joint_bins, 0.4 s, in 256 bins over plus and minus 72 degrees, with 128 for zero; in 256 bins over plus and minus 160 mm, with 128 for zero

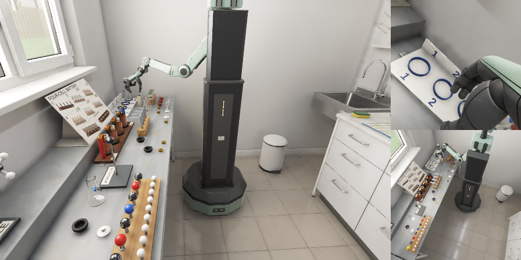R joints -68 34 71 19 -74 -32, 262 674 163, 0 0 -100, -17 98 0, 56, tips 19 19 149, 31 94 150, 8 94 150, -13 48 80. Torso joints 739. Base. Camera -1492 292 627, 90 -7 -44, -7 -100 1

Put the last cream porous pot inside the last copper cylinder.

137 129 121 133 130 117 124 128 128 128 128 128 128 128 128 128 128 128 128 128 128 128 128
